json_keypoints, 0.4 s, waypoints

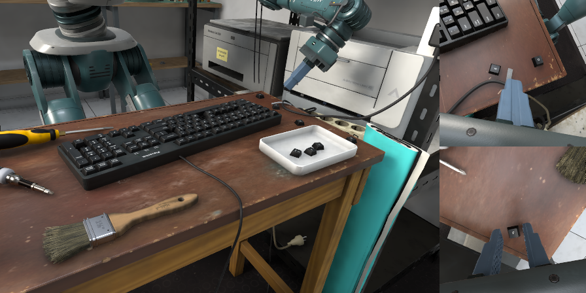R 568 -417 35, -7 10 -99, 85 52 0, 28. L 469 290 56, -36 -43 -83, -76 65 0, 0. Base. Camera 921 -359 289, -64 60 -49, 65 75 7
{"right": {"points": [575.9, -428.8, 154.4, 547.5, -429.0, 35.4, 588.6, -404.1, 35.3]}, "left": {"points": [511.8, 341.6, 155.1, 461.0, 296.9, 55.5, 476.3, 284.0, 55.6]}, "base": [0.0, 0.0, 0.000]}

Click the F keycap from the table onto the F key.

{"right": {"points": [573.8, -428.3, 139.4, 545.4, -428.1, 20.3, 586.8, -403.8, 20.2]}, "left": {"points": [511.9, 341.6, 155.0, 461.0, 296.9, 55.4, 476.5, 283.8, 55.4]}}
